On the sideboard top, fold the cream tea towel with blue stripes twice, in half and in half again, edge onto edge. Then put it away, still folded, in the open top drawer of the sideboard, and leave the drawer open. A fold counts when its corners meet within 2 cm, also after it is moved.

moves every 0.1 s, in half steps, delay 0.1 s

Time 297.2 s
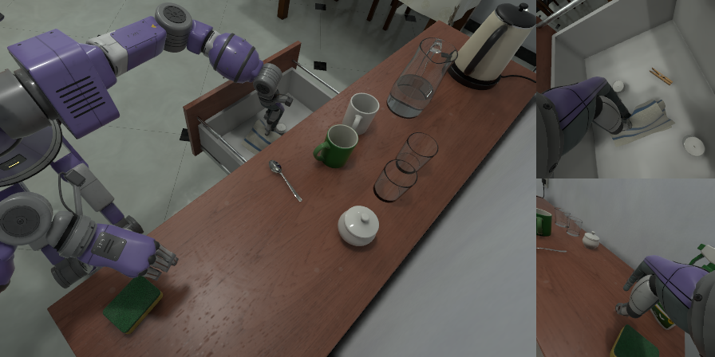C559 R462646293530595508591474467017t515524624i515569625m507544574r490540566e373616242 L519713426482589458454455424000t511465624i517451625m506455563r490457556e445633444

hold
hold
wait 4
L498484505508502502500
L499468512517504502500
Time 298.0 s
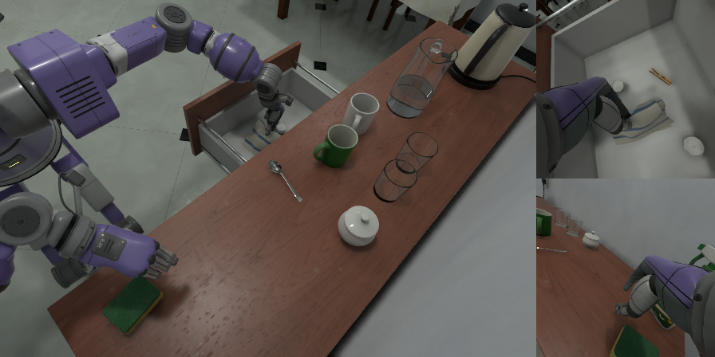C559 R462646293530595508591474467017t515524624i515569625m507544574r490540566e373616242 L518711427481590460454456423000t511465624i517451625m506455563r490457556e445633444

L502462512521504500500
L502462512521504500500
L501464515522506502500
L502468517523508501500
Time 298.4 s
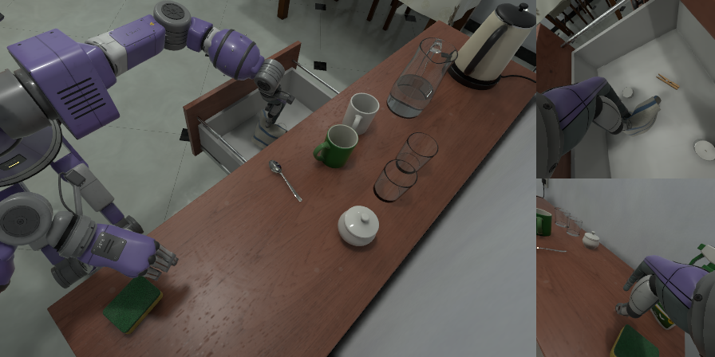C559 R462646293530595508591474467017t515524624i515569625m507544574r490540566e373616242 L519704430480595475452468419000t511465624i517451625m506455563r490457556e445631444

L503474519523508501500
L506478520523508501500
L506480520523508501500
L503484519522510502500
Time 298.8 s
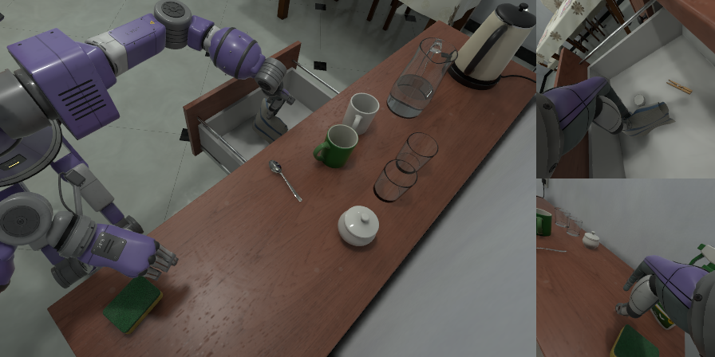C559 R462646293530595508591474467017t515524624i515569625m507544574r490540566e373616242 L520699435478597492447481417000t511465624i517451625m506455563r490457556e447630444

L502490512514506501500
hold
hold
hold
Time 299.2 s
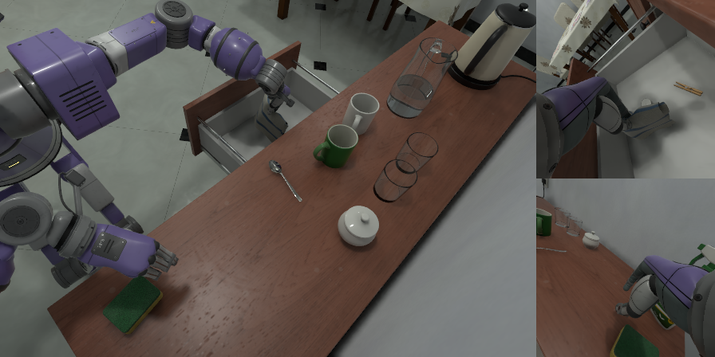C559 R462646293530595508591474467017t515524624i515569625m507544574r490540566e373616242 L520698437478597499445486418000t511465624i517451625m506455563r490457556e447630443

hold
hold
hold
hold
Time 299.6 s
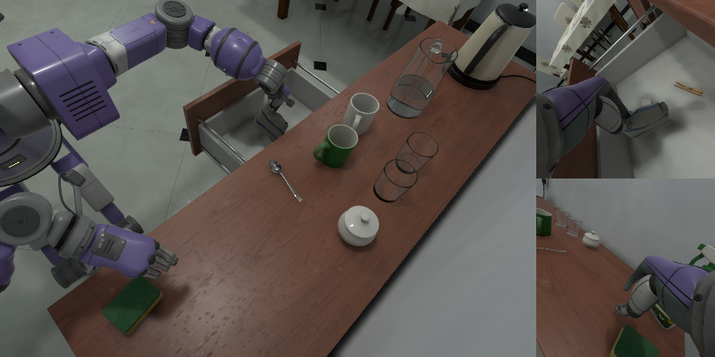C559 R462646293530595508591474467017t515524624i515569625m507544574r490540566e373616242 L520698437478597499445486418000t511465624i517451625m506455563r490457556e447630443

hold
hold
hold
hold
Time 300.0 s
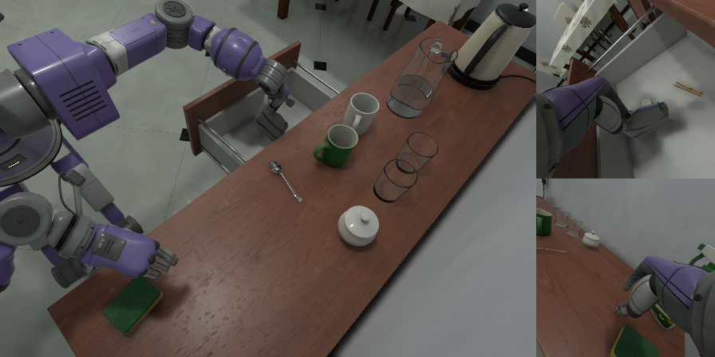C559 R462646293530595508591474467017t515524624i515569625m507544574r490540566e373616242 L520698437478597499445486418000t511465624i517451625m506455563r490457556e447630443

hold
hold
hold
hold
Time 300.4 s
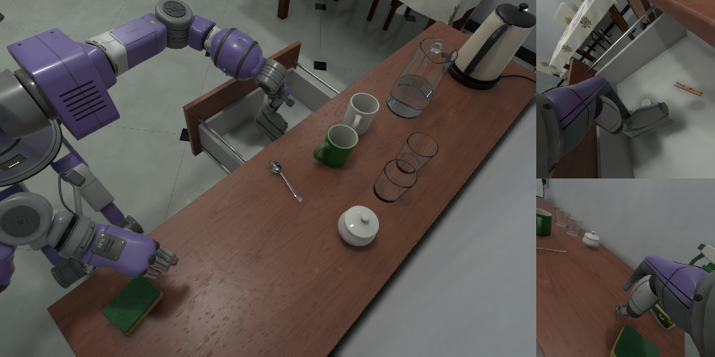C559 R462646293530595508591474467017t515524624i515569625m507544574r490540566e373616242 L520698437478597499445486418000t511465624i517451625m506455563r490457556e447630443

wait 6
L500508509503502496500
L502516520503504494500
L501522522503504494500
L499522519503504494500
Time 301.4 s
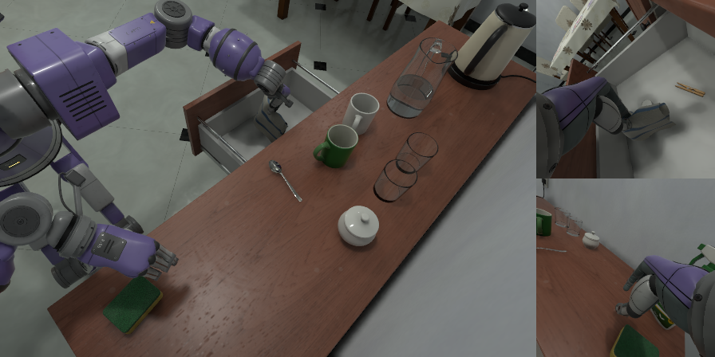C559 R462646293530595508591474467017t515524624i515569625m507544574r490540566e373616242 L520700440481598501443489419000t511465624i517451625m506455563r490457556e446630444

L495522507503504494500
L488522495502504495500
L483520484500504496500
L478518480500504496500
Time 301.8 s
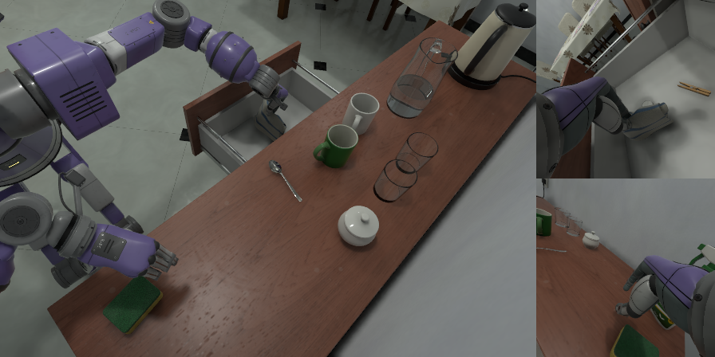C559 R462646293530595508591474467017t515524624i515569625m507544574r490540566e373616242 L519704440484599503440493420000t511465624i517451625m506455563r490457556e443631445

L476514477499504494500
L475512475497504495500
L474512473498504496500
L476514472498506496500
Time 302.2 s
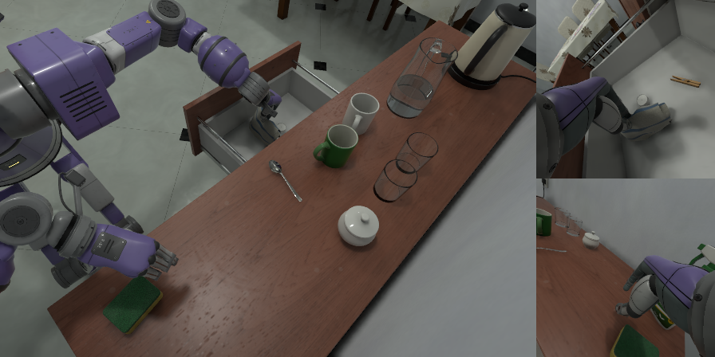C559 R462646293530595508591474467017t515524624i515569625m507544574r490540566e373616242 L513708435488599502437495422000t511465624i517451625m506455563r490457556e440632447

L477514474
L476516477496504497500
L478516476496504497500
L478518476496504497500
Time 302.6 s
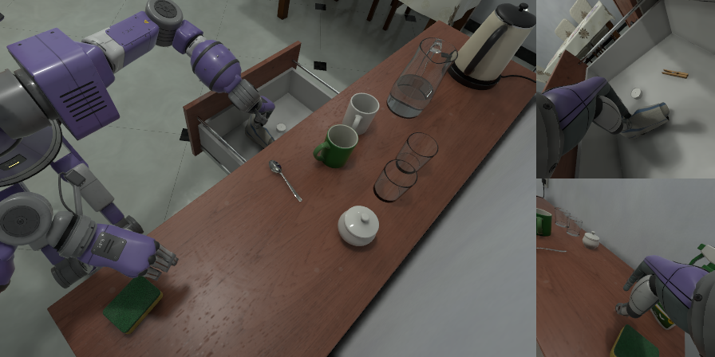C559 R462646293530595508591474467017t515524624i515569625m507544574r490540566e373616242 L509711430490600501435495424000t511465624i517451625m506455563r490457556e437632448

L478520476495504498500
L480522479493504499500
L481522478494504501500
L483522482496504500500
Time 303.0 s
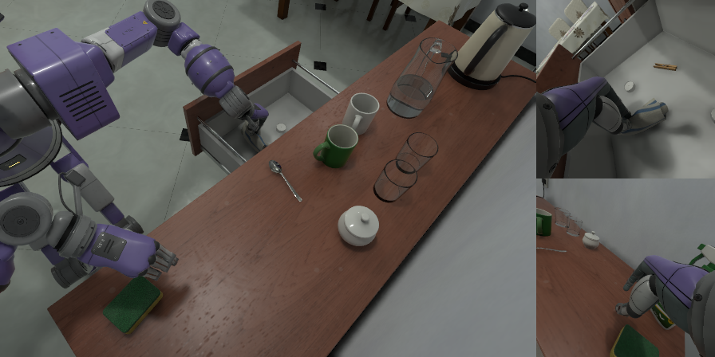C559 R462646293530595508591474467017t515524624i515569625m507544574r490540566e373616242 L504715425491600498433492426000t511465624i517451625m506455563r490457556e436633449

L491514487
hold
hold
hold
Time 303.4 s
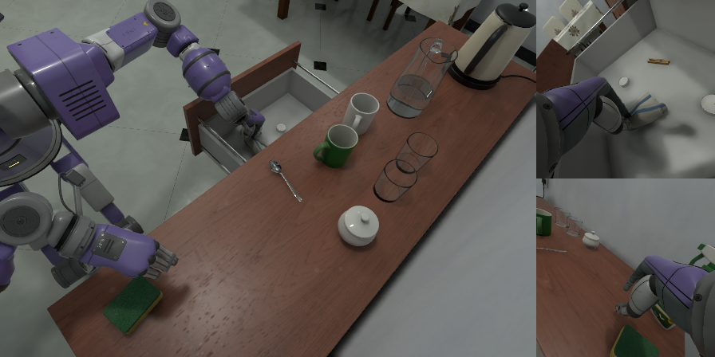C559 R462646293530595508591474467017t515524624i515569625m507544574r490540566e373616242 L503717423491600496432491427000t511465624i517451625m506455563r490457556e436634449

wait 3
L495510496495500503500
L492520489490502503500
L490524485490502503500
L490522485490502503500
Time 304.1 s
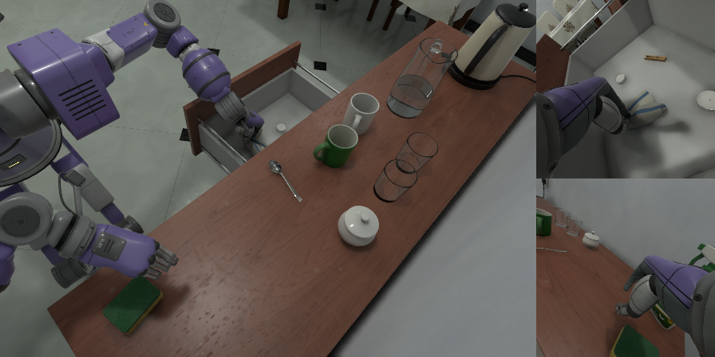C559 R462646293530595508591474467017t515524624i515569625m507544574r490540566e373616242 L501721420489599491431486429000t511465624i517451625m506455563r490457556e436635449

L490524485489502506500
L490524485489502508500
L491522482490502510500
L491520482488502511500
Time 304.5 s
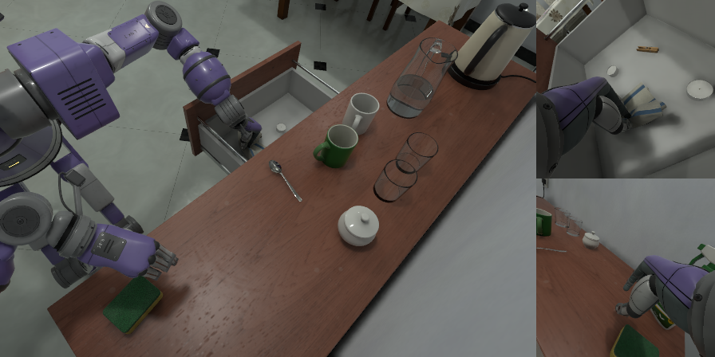C559 R462646293530595508591474467017t515524624i515569625m507544574r490540566e373616242 L499725417484597484431478431000t512465624i517451625m506455563r490457556e437635448

L488518482486502512500
L487514480487502514500
L486512478485500515500
L487510480487500514500e510494497
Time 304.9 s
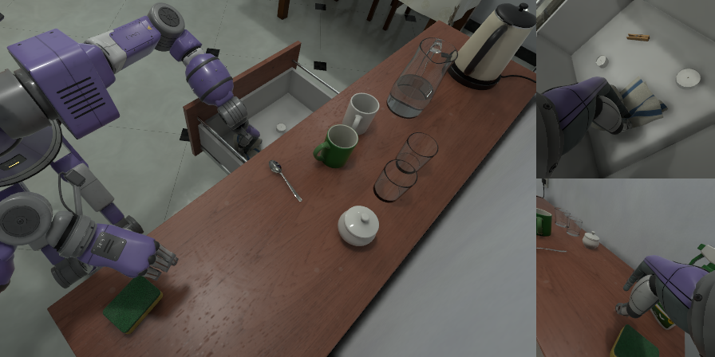C559 R462646293530595508591474467017t515524624i515569625m507544574r490540566e373616242 L496729412474593474434463435000t512465624i517451625m506455563r490457556e439636447

L492506489491500509500
hold
hold
L500500500
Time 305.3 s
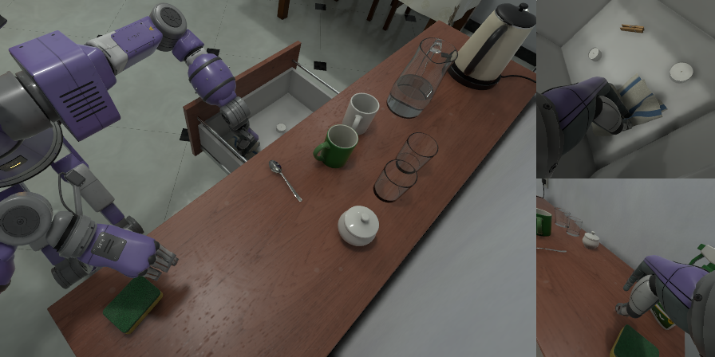C559 R462646293530595508591474467017t515524624i515569625m507544574r490540566e373616242 L495729411471591471435459436000t512465624i517451625m506455563r490457556e440635447

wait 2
Rt500494500i500506500 L505476504504500498500
Rt500493500i500507500 L508452507509500495500
L508440511512500496500
L508440511513502495500
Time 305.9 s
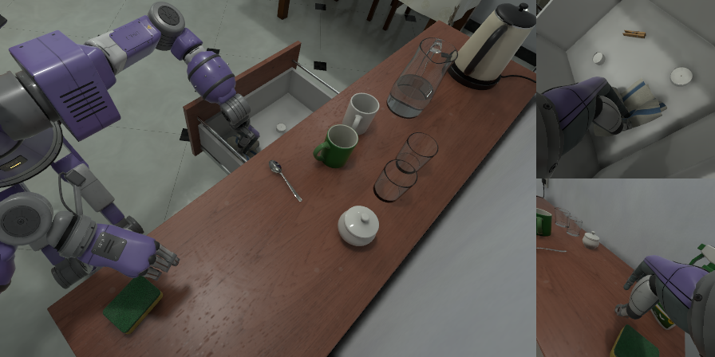C559 R462646293530595508591474467025t515519624i515575625m507544574r490540566e373616242 L496723412473593475434463434000t512465624i517451625m506455563r490457556e437635448

L510440510512502496500
L511442508512500496500
L511440508512500496500e496490502
L509440509511500494500e496484505
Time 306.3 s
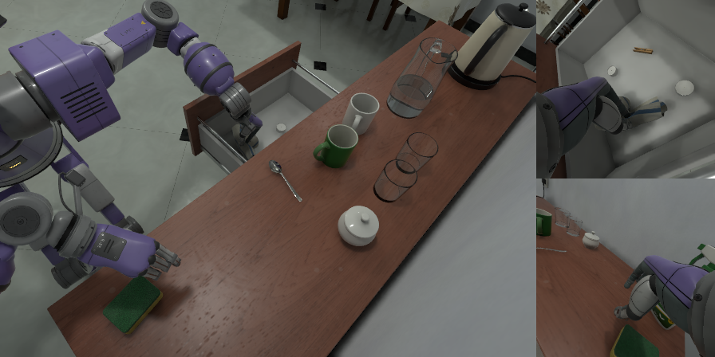C559 R462646293530595508591474467027t515518624i515576625m507544574r490540566e373616242 L498709415476596484433472432000t512465624i517451625m506455563r490457556e435634450

L508438507509502495500e495490503
L506438506510502497500e495498503
L508424502509504495500e496494502
L505420504511504494500e496490505
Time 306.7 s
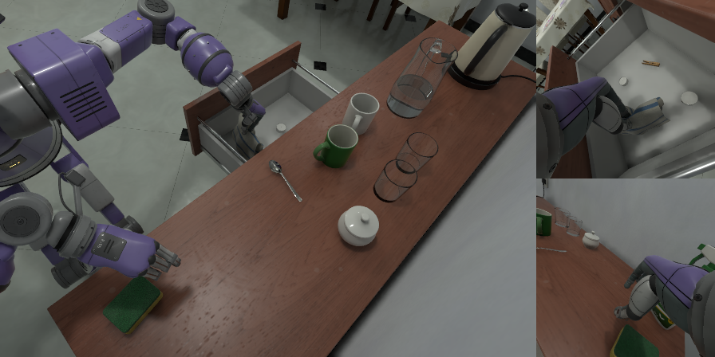C559 R462646293530595508591474467027t515518624i515576625m507544574r490540566e373616242 L500695416479597491431479431000t512465624i517451625m506455563r490457556e433632450

L503410501511504494500
L502408499509506495500
L502408495506508494500
L500408491506510494500
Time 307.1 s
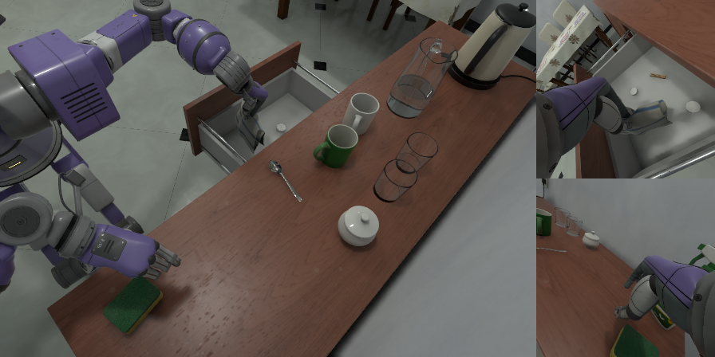C559 R462646293530595508591474467027t515518624i515576625m507544574r490540566e373616242 L501678416483599497428486432000t512465624i517451625m506455563r490457556e433631451

L498408479506518494500
L495414469506526494500e516490496
L492424459505532493500e514492497
L490434453503536494500e516494496
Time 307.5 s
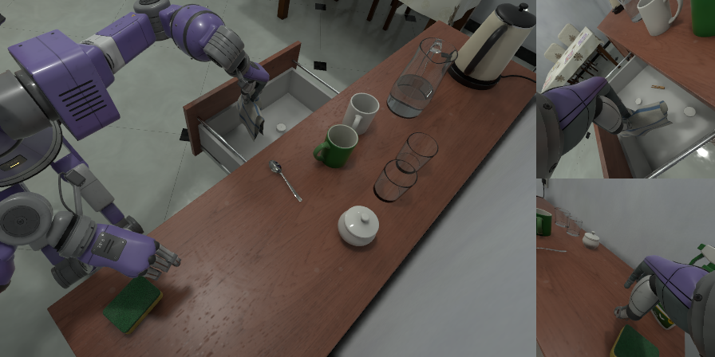C559 R462646293530595508591474467027t515518624i515576625m507544574r490540566e373616242 L500659412488599504418492444000t512465624i517451625m506455563r490457556e436629450

L490448451502538495500e518498495
L490454451502538495500e517498493
L490458451502538495500e517498493
L490458451501538493500
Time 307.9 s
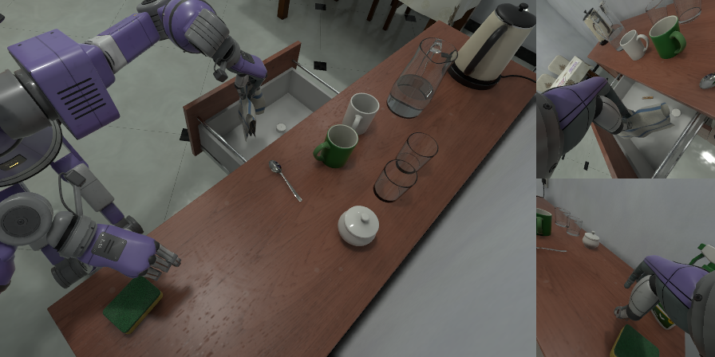C559 R462646293530595508591474467027t515518624i515576625m507544574r490540566e373616242 L498648402495600508405497468000t512465624i517451625m506455563r490457556e439629448

L490462451502538495500
L490462453502538495500
L491464450500538496500
L493468449500538496500
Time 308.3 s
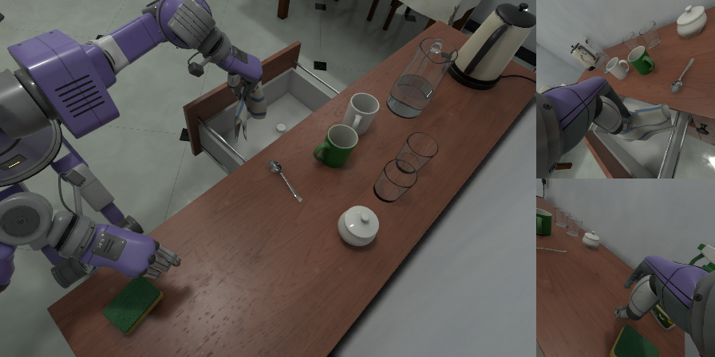C559 R462646293530595508591474467027t515518624i515576625m507544574r490540566e373616242 L496640391502599510400502495000t512465624i517451625m506455563r490457556e444628446

L494472451501538497500
L497478452499538498500
L498482451499540498500
L498484449499540498500
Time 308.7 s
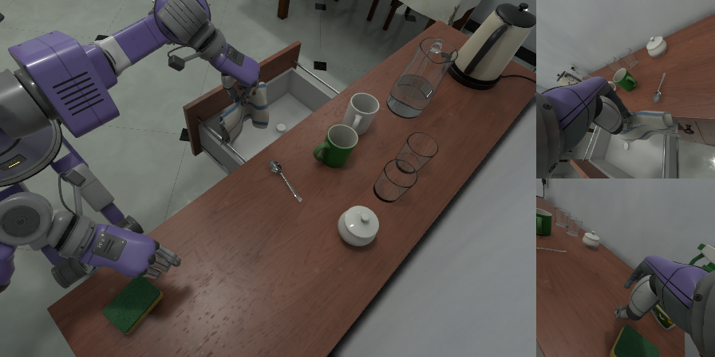C559 R462646293530595508591474467027t515518624i515576625m507544574r490540566e373616242 L495634381506599509403504523000t512465624i517451625m506455563r490457556e448627443

L498486451500538500500
L501490452500538500500
L502492453500540500500
L502494453500540500500
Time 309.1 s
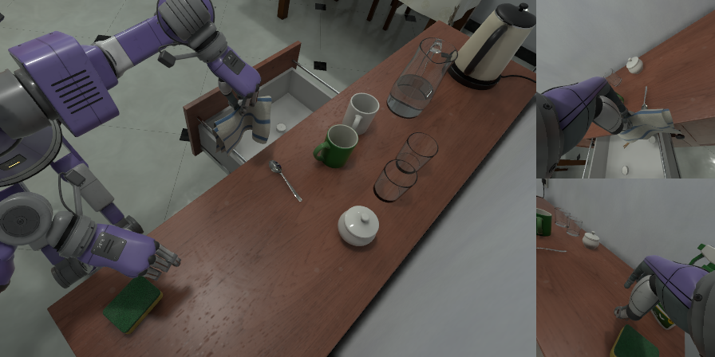C559 R462646293530595508591474467027t515518624i515576625m507544574r490540566e373616242 L495632371509599507413504550000t512465624i517451625m506455563r490457556e453626439

L502494453500538500500
R500498500498498501500 L500496454500538500500
R501486506488490504500 L502494453498538501500
R501472511478480505500 L503494455498538501500
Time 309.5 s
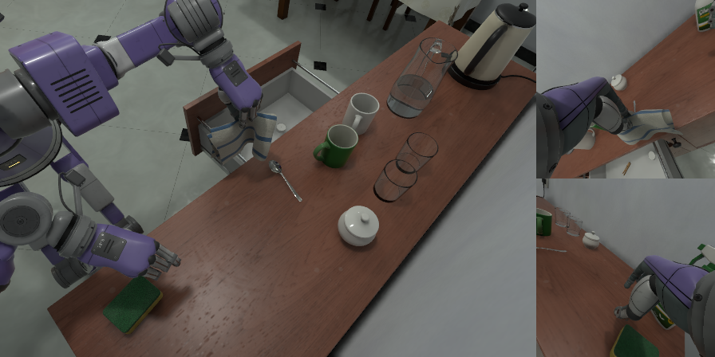C559 R462646293530595507591474468027t515518624i515576625m507544574r490540566e373614243 L495630361511599505431504572000t512465624i517451625m506455563r490457556e457624436

R503466514472476506500 L503496455500538500500
R503466514471474504500 L502496453500540500500
R503466514471474504500 L502496453500540500500
R502466512471474504500 L503494455500538500500
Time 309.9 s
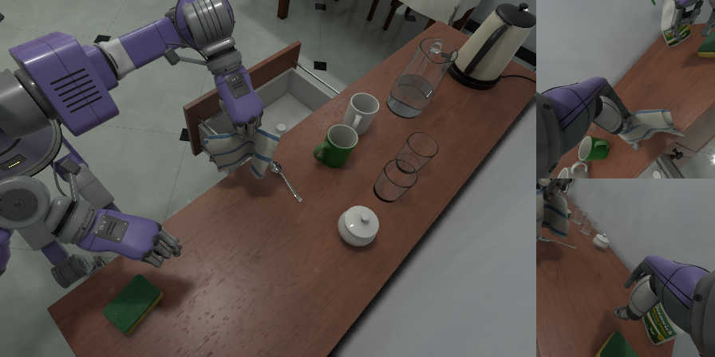C559 R463639295526596493596473490027t515518624i515576625m507544574r490540566e375606246 L496629351511599502454503589000t512465624i517451625m506455563r490457556e461621431

R501466515472474504500 L505494454500538500500
R504468516472474504500 L505496454500538500500
R508470519473474501500 L506498456502538499500
R511470524474474498500 L506498456502540499500e530488459
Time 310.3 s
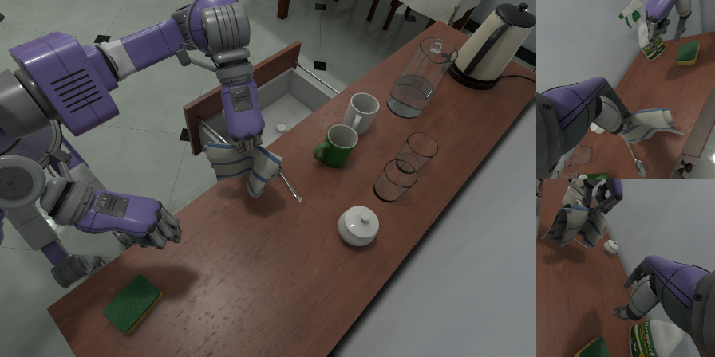C559 R464631298527593476596477517027t515518624i515576625m507544574r490540566e377599249 L497628340511599499484503599000t512465624i517451625m506455563r490457556e467617424

R513472525476472497500 L507496458502538499500e530492454
R515474528475470495500 L507496458503538501500
R519476531477470492500 L507496458502540499500
R522480532481472490500 L508498459504538498500
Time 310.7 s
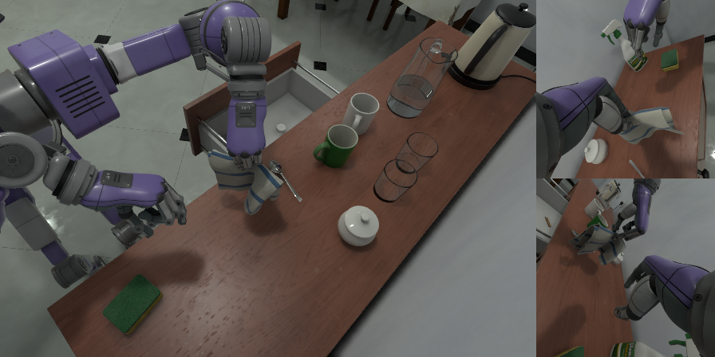C559 R467626303534588467590478537027t515518624i515576625m507544574r490540566e379595253 L498628332511599498509501600000t512465624i517451625m506455563r490457556e473615414

R527484533482470487500 L509498461504538498500
R530486534483468484500 L509498461504538498500
R531488536484468483500 L509498461502538499500
R532488537487468484500 L509498461504538498500
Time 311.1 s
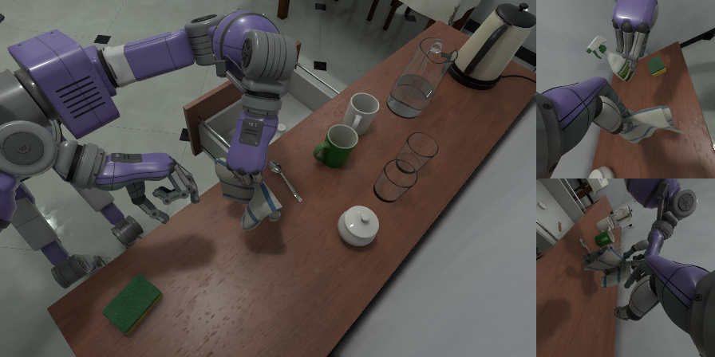C559 R474622311552578466575477562027t515518624i515576625m507544574r490540566e382596255 L500627323511599497540499592000t512465624i517451625m506455563r490457556e477612402

R532490537487470484500 L509498461504538498500
R532490537486470483500e512494514 L509498461504538498500
R532488537486470483500e509478520 L509500461504538498500
R530488534487472484500e503466523 L508498464504536498500
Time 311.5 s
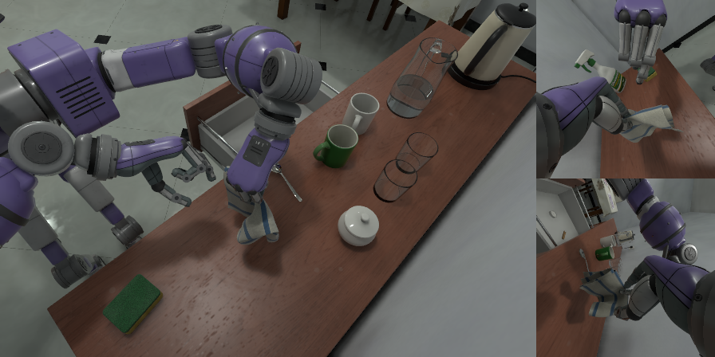C559 R481619319568568472557476579027t515517624i515576625m507544574r490540566e385594258 L502627314511599496563496577000t512465624i517451625m506455563r490457556e480609388

R518494520493482490500e500474516 L506500477504522498500
R506498506e498490505 L502500492502508499500
R501498502500498500500
L498498501
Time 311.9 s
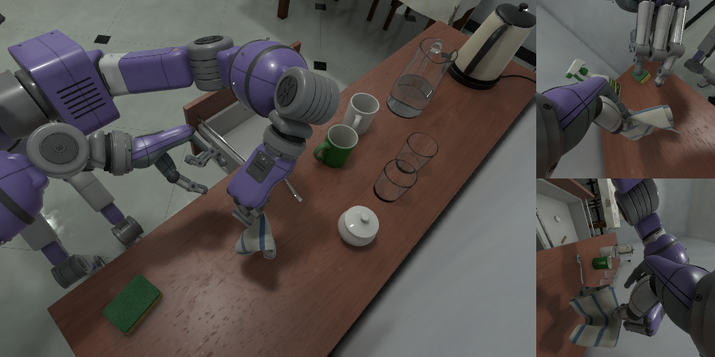C559 R484618322573564475549477584027t515517624i515576625m507544574r490540566e385591260 L503627311511599496571495570000t512465624i517450625m506455563r490457556e480608382

R500500500
hold
hold
hold
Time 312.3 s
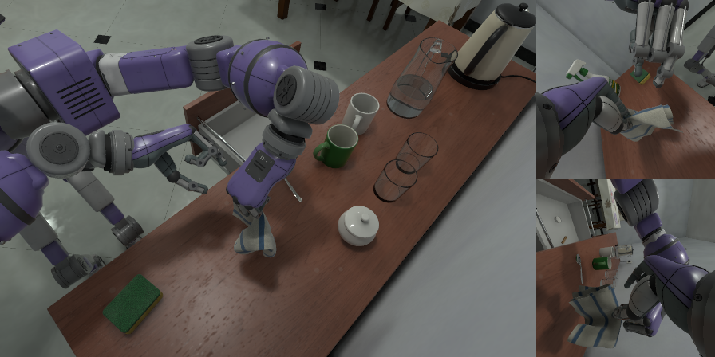C559 R484618322573564475549477584027t515517624i515576625m507544574r490540566e385591260 L503627311511599496571495570000t512465624i517450625m506455563r490457556e480608382

hold
hold
hold
hold
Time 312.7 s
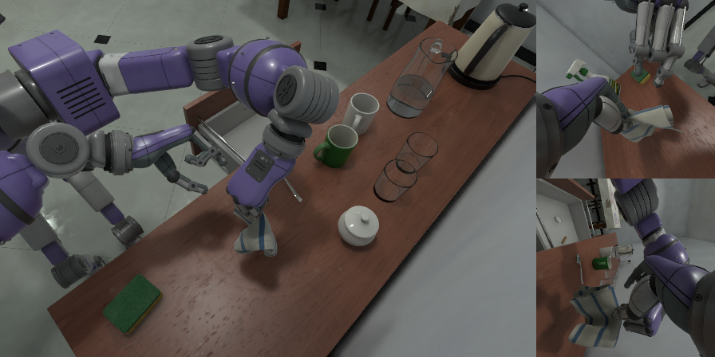C559 R484618322573564475549477584027t515517624i515576625m507544574r490540566e385591260 L503627311511599496571495570000t512465624i517450625m506455563r490457556e480608382

hold
hold
hold
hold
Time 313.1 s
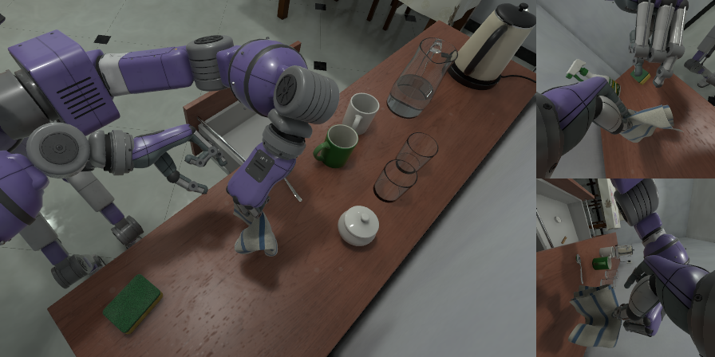C559 R484618322573564475549477584027t515517624i515576625m507544574r490540566e385591260 L503627311511599496571495571000t512465624i517450625m506455563r490457556e480608382

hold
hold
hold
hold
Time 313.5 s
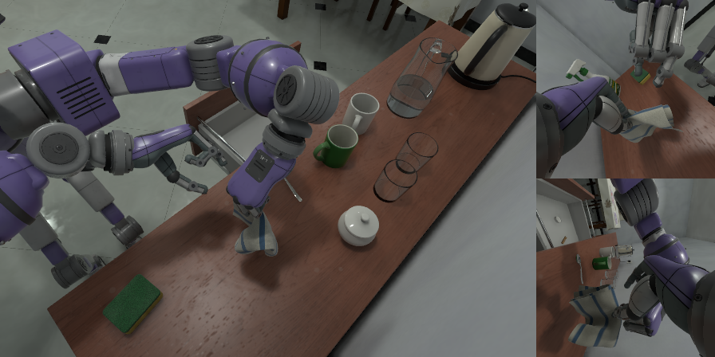C559 R484618322573564475549477584027t515517624i515576625m507544574r490540566e385591260 L503627311511599496571495571000t512465624i517450625m506455563r490457556e480608382

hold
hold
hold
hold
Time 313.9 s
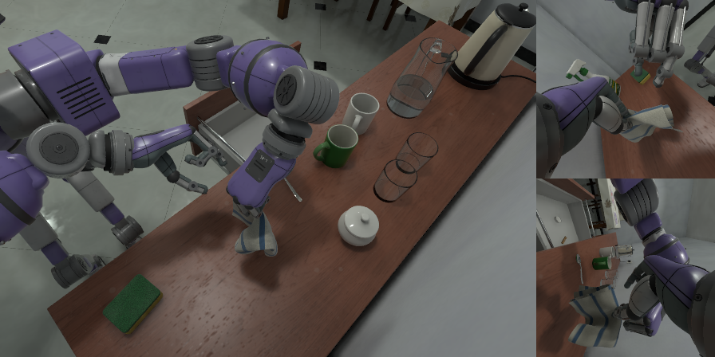C559 R484618322573564475549477584027t515517624i515576625m507544574r490540566e385591260 L503627311511599496571495571000t512465624i517450625m506455563r490457556e480608382

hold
R515504508499510503500
R532508517498518505500
R539510522498522505500
